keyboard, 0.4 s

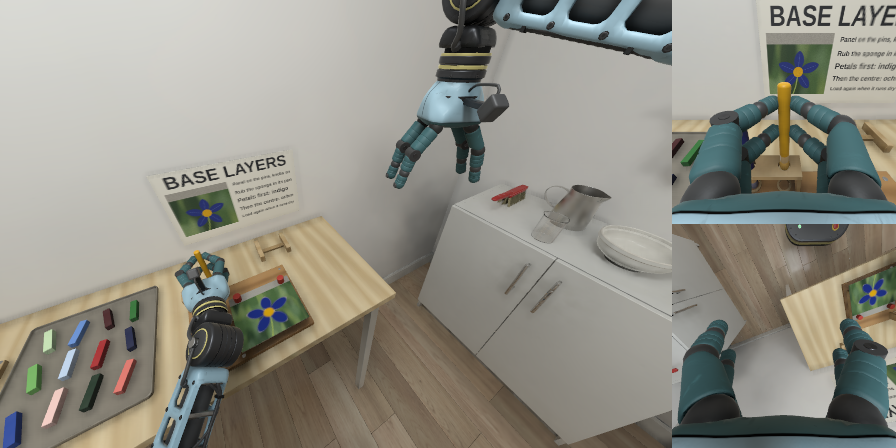R 164 160 356, 0 100 0, -99 0 -16, 112, tips 19 -66 131, 19 66 131, -19 66 131, -19 -66 131. L -322 402 373, -52 0 86, 86 1 52, 7, tips 19 12 130, 19 -11 130, -19 -11 131, -19 12 131. Base. Camera 547, 0 60 80, 100 0 0

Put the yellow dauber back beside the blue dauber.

L> f34 x7
